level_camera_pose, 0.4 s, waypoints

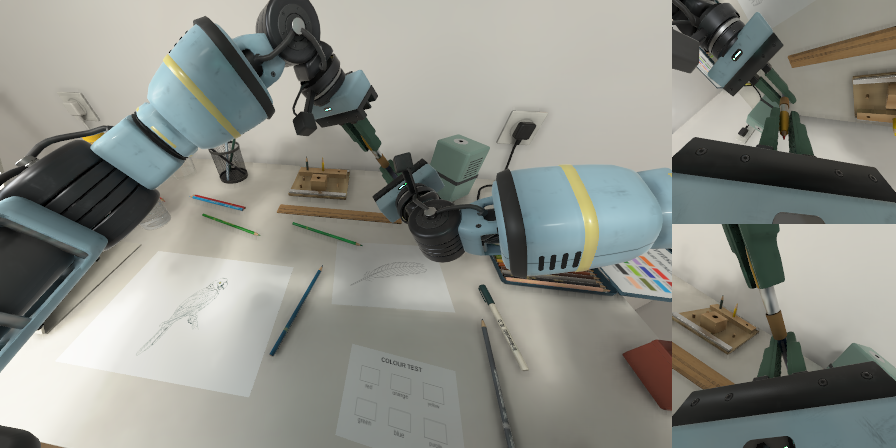R 114 243 435, -17 6 98, 76 -63 17, 9. L 64 179 416, 62 77 16, -63 36 69, 14. Base. Camera 368, 0 68 73, 100 0 0
R528561359483506598576437517009 L516545354562577516437536569014 B500500500

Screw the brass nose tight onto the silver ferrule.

R528561359483507598576437517000 L516545354562577516437536569072
